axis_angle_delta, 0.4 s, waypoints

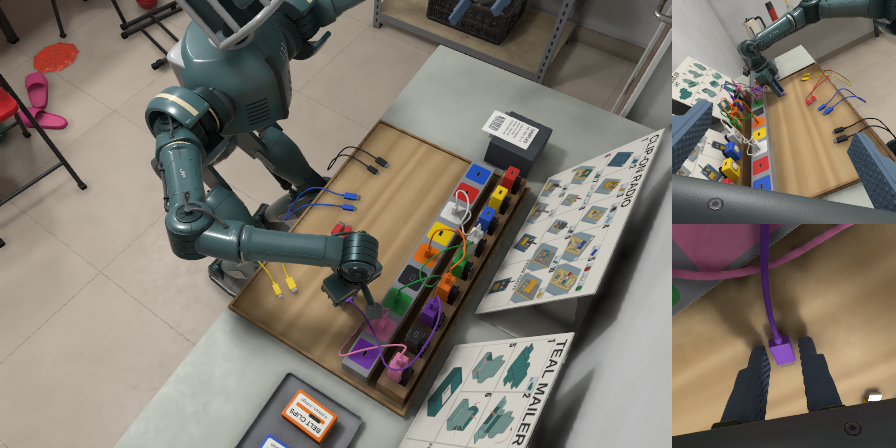R 523 -316 30, -14 5 -99, -35 -94 0, 25. L 477 287 305, -7 -98 -19, -77 18 -61, 110. Base. Camera 774 -768 1081, -29 47 -84, 85 52 0

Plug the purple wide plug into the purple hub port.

right position: 0.0 0.0 -0.2; rotation: 0.87 0.49 0.01 0.4; gripper: 0.0
left position: 0.0 0.0 0.0; rotation: -0.65 0.72 0.24 0.3
base: 0.0 0.0 0.0
